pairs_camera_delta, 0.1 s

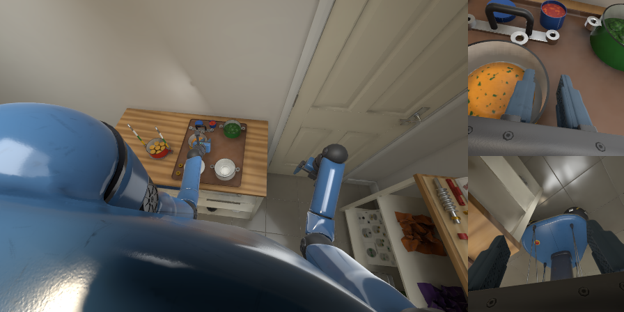R 339 99 785, -7 47 88, 83 52 -21, 94. L -169 -93 1029, 11 -41 90, 99 12 -7, 29. Base. Camera 1755, 0 -51 -86

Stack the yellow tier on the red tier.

R: position x=+0 y=+0 z=+0 | L: position x=+0 y=+0 z=+0 grip=-29 | base forward=+0 left=+0 turn_left=+0.0
